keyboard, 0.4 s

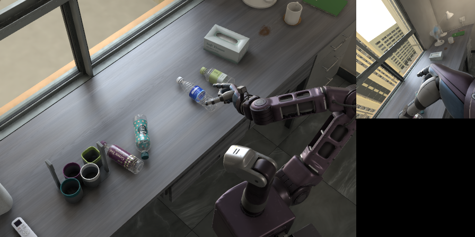R 108 1146 913, -91 36 19, 29 26 92, 61, tips 13 -11 103, 13 89 104, 5 37 63, -8 34 56, -18 32 50. Base. Camera 1747, 0 81 58, 100 0 0

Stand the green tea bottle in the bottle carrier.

> d1 s1 x1 B 20 -25 5.8
